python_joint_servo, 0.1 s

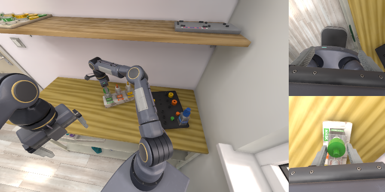R joints 30 56 45 50 -56 87 -62, 614 -371 155, -1 0 -100, 92 -39 -1, 49. L joints -58 19 -7 89 -10 88 53, 308 -25 369, 0 0 -100, 0 -100 0, 110. Torso joints 557. Base. Head -54 47. Camera 20 -66 730, 40 -55 -74, -81 -59 0
right.servo_j([0.517, 0.973, 0.784, 0.876, -0.976, 1.512, -1.086])
right.gripper.move(0.049)
left.servo_j([-1.020, 0.327, -0.129, 1.549, -0.176, 1.544, 0.921])
left.gripper.move(0.110)
torso.move(0.557)
base.move(0.000, 0.000, 0.000)
head.move(-0.941, 0.827)

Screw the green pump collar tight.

right.servo_j([0.540, 0.988, 0.852, 0.879, -1.028, 1.534, -1.567])
left.servo_j([-1.020, 0.327, -0.129, 1.545, -0.176, 1.548, 0.921])
torso.move(0.556)
head.move(-0.939, 0.827)
